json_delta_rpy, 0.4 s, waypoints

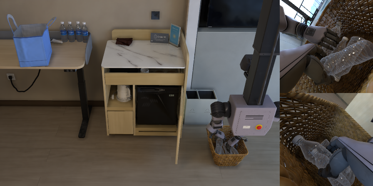R 367 -96 98, 2 -11 -99, -32 94 -11, 51, tips 15 12 124, 23 79 125, 5 77 125, -14 78 122, -35 78 108. L 456 11 133, 26 -11 -96, 25 97 -4, 55, tips 15 -11 125, 24 -83 125, 5 -79 126, -13 -74 122, -34 -75 109. Base. Camera -1718 800 2141, 83 0 -55, 0 -100 0

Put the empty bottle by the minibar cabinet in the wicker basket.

{"right": {"position": {"x": -0.1, "y": 0.1, "z": 0.3}, "grip": 0.76, "thumb": {"thumb_x": 0.1, "thumb_y": -9.5, "thumb_z": 0.1}, "index": {"index_x": 1.1, "index_y": 11.9, "index_z": -0.1}, "middle": {"middle_x": 0.0, "middle_y": 12.8, "middle_z": 0.0}, "ring": {"ring_x": -1.1, "ring_y": 12.8, "ring_z": 0.0}, "little": {"little_x": -2.0, "little_y": 10.1, "little_z": 1.0}}, "left": {"position": {"x": 0.1, "y": 0.1, "z": 0.2}, "grip": 0.77, "thumb": {"thumb_x": -0.1, "thumb_y": 8.2, "thumb_z": 0.0}, "index": {"index_x": 1.0, "index_y": -9.1, "index_z": 0.0}, "middle": {"middle_x": 0.0, "middle_y": -11.8, "middle_z": 0.0}, "ring": {"ring_x": -1.2, "ring_y": -16.2, "ring_z": 0.1}, "little": {"little_x": -3.2, "little_y": -12.9, "little_z": 0.0}}}
